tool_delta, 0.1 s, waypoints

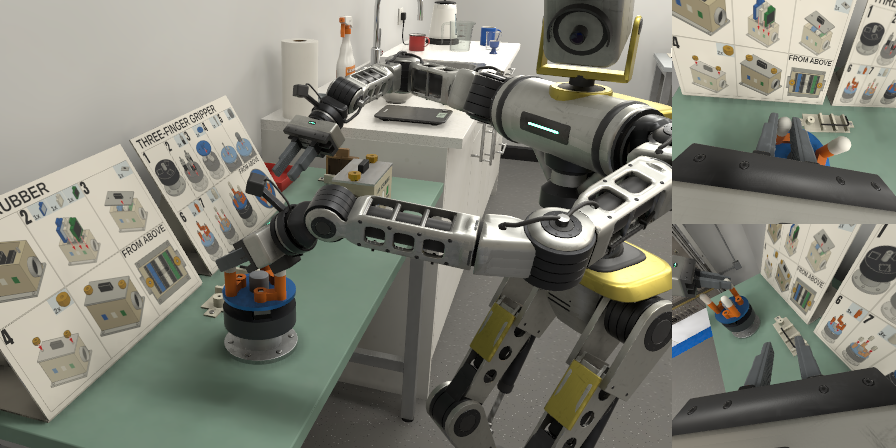R -91 399 1193, -54 57 -62, -75 0 66, 30. L -156 442 895, -74 54 41, 48 0 87, 18. Base. Camera 603, 0 39 92, 100 -1 0

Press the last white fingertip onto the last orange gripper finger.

R501500500 L503500498500499500482 B500500500
